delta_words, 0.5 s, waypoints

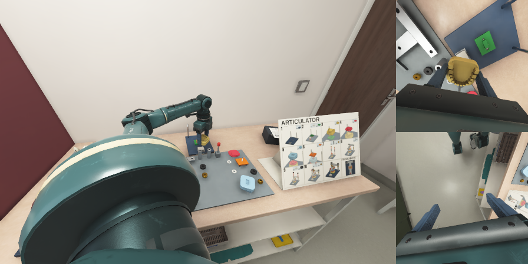R 386 142 -36, 0 100 0, -50 0 86, 110. L 27 417 586, 1 100 -1, 55 0 83, 63. Base. Head 60 32. Camera 514, 0 53 85, 100 0 0

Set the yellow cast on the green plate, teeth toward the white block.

R right 0 L left 21 down 26 away 71 tipaway 1 cw 41 close 8 B500500500 E499500
